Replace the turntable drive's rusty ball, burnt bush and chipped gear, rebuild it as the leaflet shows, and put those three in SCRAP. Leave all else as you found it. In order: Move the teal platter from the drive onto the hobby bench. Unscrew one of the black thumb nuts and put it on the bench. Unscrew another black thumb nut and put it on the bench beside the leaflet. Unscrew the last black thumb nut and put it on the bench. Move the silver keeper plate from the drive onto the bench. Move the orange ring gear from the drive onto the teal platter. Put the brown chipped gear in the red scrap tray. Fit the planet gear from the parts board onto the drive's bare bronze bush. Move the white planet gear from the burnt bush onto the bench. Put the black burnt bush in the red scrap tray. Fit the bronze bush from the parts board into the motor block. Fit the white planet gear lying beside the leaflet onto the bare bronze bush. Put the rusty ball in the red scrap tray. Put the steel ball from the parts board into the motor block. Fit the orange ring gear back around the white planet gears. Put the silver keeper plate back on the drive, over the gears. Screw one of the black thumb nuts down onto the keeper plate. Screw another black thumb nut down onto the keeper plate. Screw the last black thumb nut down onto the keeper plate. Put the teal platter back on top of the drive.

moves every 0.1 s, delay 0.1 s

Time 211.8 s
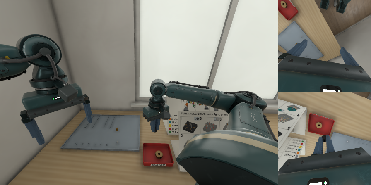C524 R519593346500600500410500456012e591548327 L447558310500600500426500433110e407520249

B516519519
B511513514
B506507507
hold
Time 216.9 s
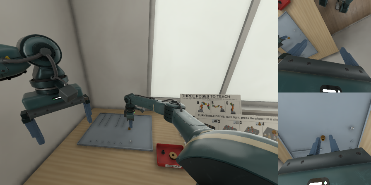C524 R484634398500600498508498400029e534567345 L447558310500600500426500433110e407520249

R500502502
hold
hold
R499502500
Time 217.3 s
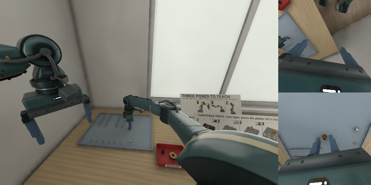C524 R483635399500600500511500401029e534568345 L447558310500600500426500433110e407520249

R497503501
R495504501
R496504501
R498505500
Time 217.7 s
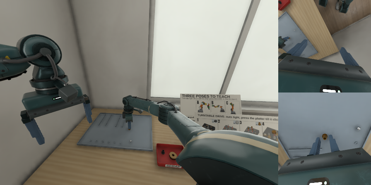C524 R482636399500600500511500401029e532568345 L447558310500600500426500433110e407520249

R500506500
R500506500
R500506500
R500506500
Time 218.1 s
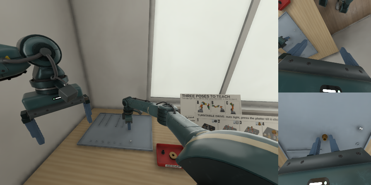C524 R481638399500600500511500401029e531569345 L447558310500600500426500433110e407520249

R500506500
R500506500
R500506500
R500506500
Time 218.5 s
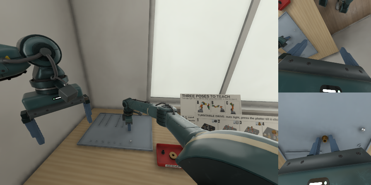C524 R481641399500600500511500401029e530570344 L447558310500600500426500433110e407520249

R500506500
R500500500
hold
hold
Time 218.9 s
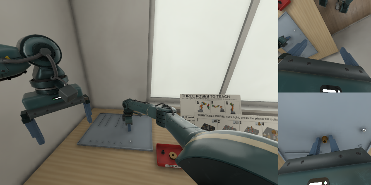C524 R481641399500600500511500401029e530571344 L447559310500600500426500433110e407520249

hold
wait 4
Re501492502
Re500488503
Re499487503
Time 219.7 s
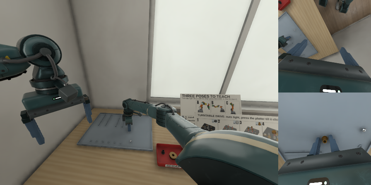C524 R481641399500600500511500401029e530568345 L447558310500600500426500433110e407520249

Re497487503
Re498488502
R499499501e496488501
Re496488501
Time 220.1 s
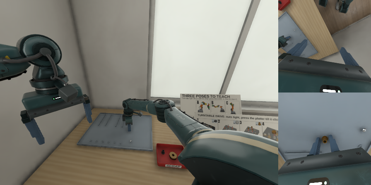C524 R482642399500600500511500401029e529563346 L447558310500600500426500433110e407520249

Re495488501
hold
Re498493500
hold
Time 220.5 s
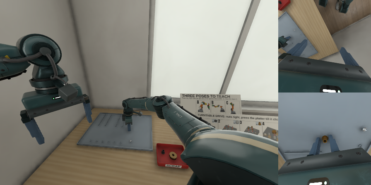C524 R481641399500600500510500401029e527559346 L447558310500600500426500433110e407520249

hold
hold
hold
R500497500
R500495500501500500500
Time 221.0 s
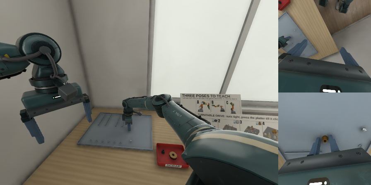C524 R481641399500600500511500401029e527558346 L447558310500600500426500433110e407520249

hold
R500499499500500500480
R500500500
hold
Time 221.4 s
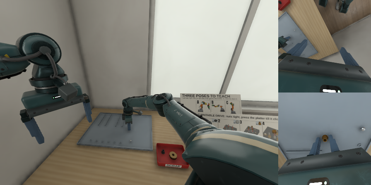C524 R481639399500600500510500401021e528557347 L447558310500600500426500433110e407520249

hold
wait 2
R500500500500500500496
R500498500
R500494500
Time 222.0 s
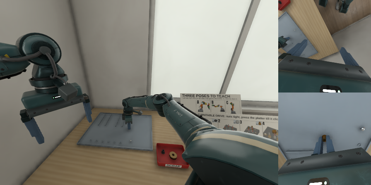C524 R481639399500600500511500401012e528557347 L447558310500600500426500433110e407520249

R500489500
R500484500
R500472500
R500459500
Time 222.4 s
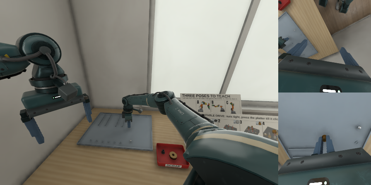C524 R482634399500600500511500401012e529555347 L447558310500600500426500433110e407520249

R500445500e513471501
R500437499e511467500
R500432499e508467499
R500433499e505471497
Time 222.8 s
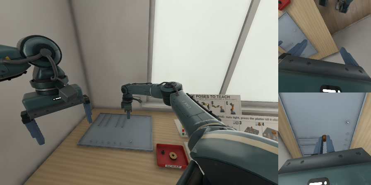C524 R482608399500600501511501401012e536541348 L447559310500600500426500433110e407520249

R500432500e501472496
R500436500e497474495
R500449500e496479495
R500465500
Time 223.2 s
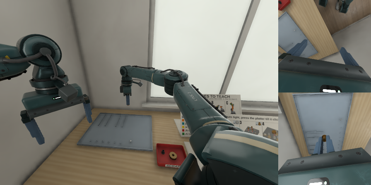C524 R482582399500600501511501401012e535531346 L448558310500600500426500433110e407520249

R500482500
hold
hold
R500501500500500501500
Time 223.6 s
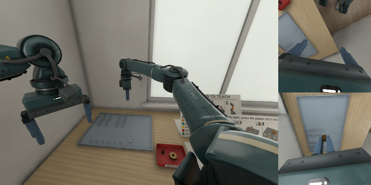C524 R482577399500600500510500401012e534529345 L447559310500600500426500433110e407520249

hold
hold
R500500500
B497497497
B492491491
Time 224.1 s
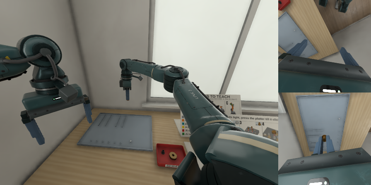C524 R482578399499600500511500401012e535529345 L447559310500600500426500433110e407520249

B486484484
B480478479
B475474474
B471470469
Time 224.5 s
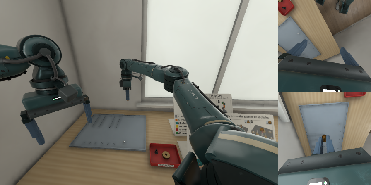C524 R482578399499600500510500401012e538529345 L448559310500600500426500433110e409520250

B468467466
B466465465
B465465464
B466465464
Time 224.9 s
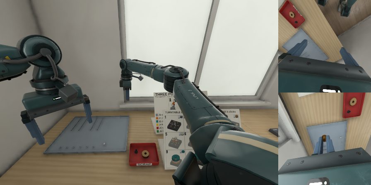C524 R482578399499600500510500401012e539529345 L447559310500600499426500433110e410520250

B469467466
B472470470
B476475474
B480479479
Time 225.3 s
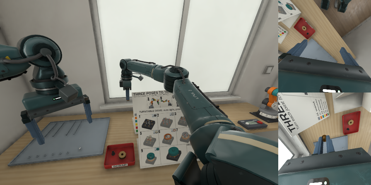C524 R482578399499600500510500401012e537529345 L447559310500600499426500433110e408520250

B485485484
R499500500500500499500 B491491491
B497496496
B499496497
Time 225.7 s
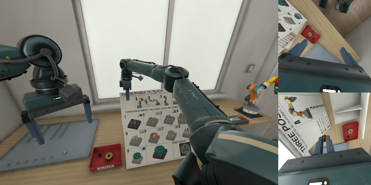C524 R482578399499600500510500401012e534529346 L447558310500600500426500433110e406520249

B496491493
B492484487
B489478483
B487474479
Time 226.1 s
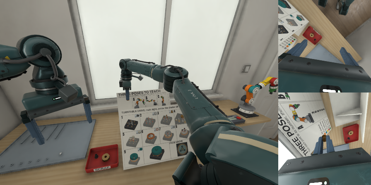C524 R482578399500600500510500401012e537529346 L447559310500600500426500433110e408520250

B485470476
B483467474
B482465472
B481464470
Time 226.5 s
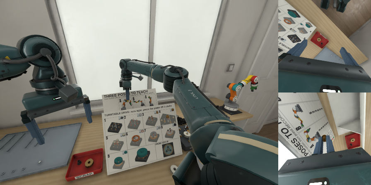C524 R482578399500600500510500401012e538529346 L447559310500600500426500433110e409520251

B481463469
B481463470
B482464472
B482466473
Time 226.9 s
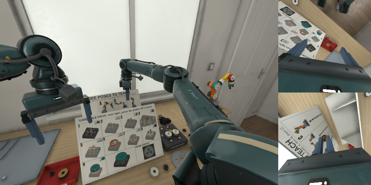C524 R482578399500600500510500401012e537529346 L447559310500600499426500433110e409520250

B484469475
B486474478
B489478482
B492483486
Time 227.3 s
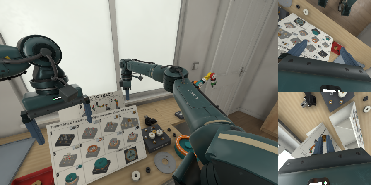C524 R482578399500600500510500401012e536529345 L447559310500600499426500433110e408520250

B495489491
B497495496
hold
hold
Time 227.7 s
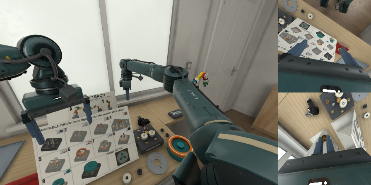C524 R482578399500600500510500401012e534529345 L447559310500600500426500433110e406520249

hold
hold
hold
hold
R507509496500489500500
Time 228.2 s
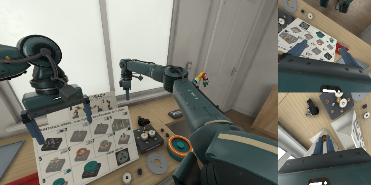C524 R482578399500600500510500401012e534529345 L447559310500600500426500433110e407520249

R516521491500476500500
R526533486500462500500
R530540483500453500500e545516499
R533544481500448500500e545516496
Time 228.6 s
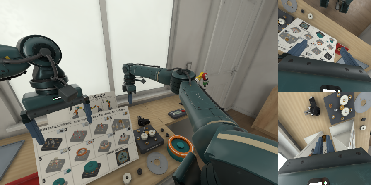C524 R489587395500600501548501412012e549534346 L447559310500600500426500433110e407520249

R534545480500447500500e542516494
R534546480500447500500
R532546481500450499500
R525541485500461499500
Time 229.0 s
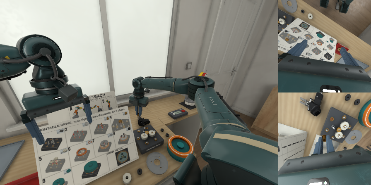C524 R503607386500600501595501470012e565542343 L447558310500600500426500433110e407520249

R516532490500474500500
R508518495499486500500
hold
R500500500
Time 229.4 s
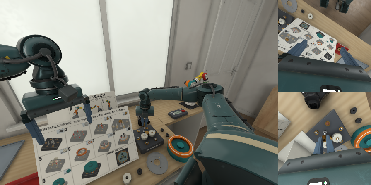C524 R509618382500600500600500502012e569545341 L447559310500600500426500433110e407520249

hold
R500500500
R500502500
R500504499
R500506498
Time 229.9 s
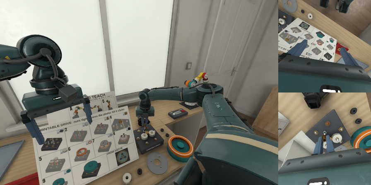C524 R509618382500600500600500502012e569545341 L447559310500600500426500433110e407520249

R501506498
R501506499
R500506500
R500506500
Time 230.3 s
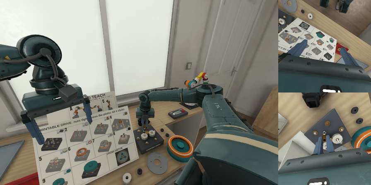C524 R509621382500600500600500502012e569546342 L447559310500600500426500433110e407520249

R500506500
R500506500
R500506500
R500505500
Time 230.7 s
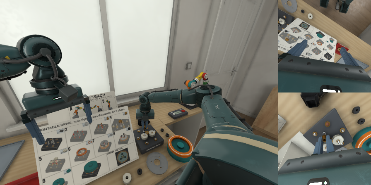C524 R509623382500600500600500502012e568546342 L447559310500600500426500433110e407520249

R500505500
R500506500
R500507500
R500510500500500500500
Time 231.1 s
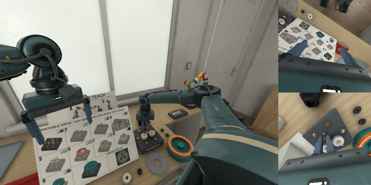C524 R509624382500600500600500502012e568547342 L447558310500600500426500433110e407520249

R500501500
hold
hold
hold
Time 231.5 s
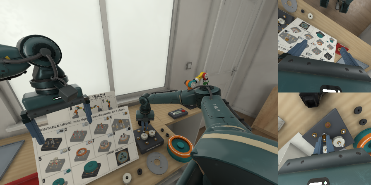C524 R509625382500600500600500502012e568547342 L447559310500600500426500433110e407520249

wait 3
R499499500
R499500500
R500502500
R500504500
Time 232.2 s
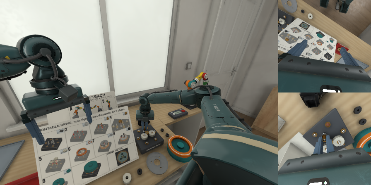C524 R509624382500600500600500502012e568547342 L447559310500600500426500433110e407520249

R500507500
R500508500
R500507499
R500505499
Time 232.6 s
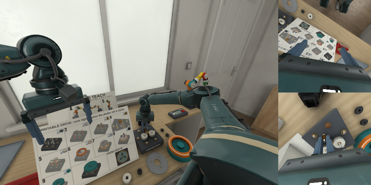C524 R509627382500600500600500502012e568548342 L447559310500600500426500433110e407520249

R499506499
R499507499
R499508499
R500508499
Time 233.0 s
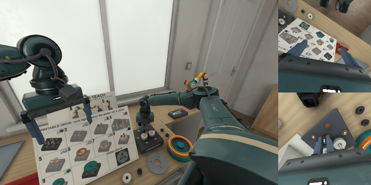C524 R509629382500600500600500502012e567548342 L447559310500600500426500433110e406520249

R500507499
R500509499
R500501500
hold
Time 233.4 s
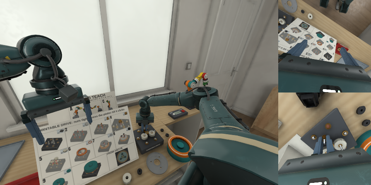C524 R509629382500600500600500502012e567548343 L447559310500600500426500433110e406520249

hold
hold
hold
hold
R500500499500500500510
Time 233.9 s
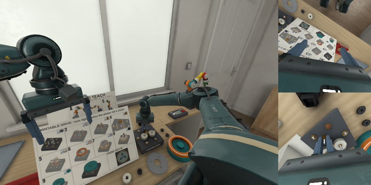C524 R509629382500600500600500502012e567548342 L447558310500600500426500433110e407520249

R500500499500500500507
hold
hold
R500499500
R500494500
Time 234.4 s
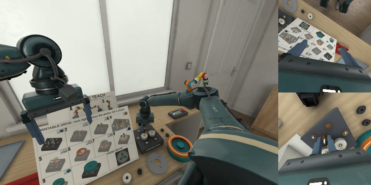C524 R509629382500600500600500502019e567548342 L447559310500600500426500433110e407520249

R500488500
R500479500
R500471500500500500535
R499464498500498500500
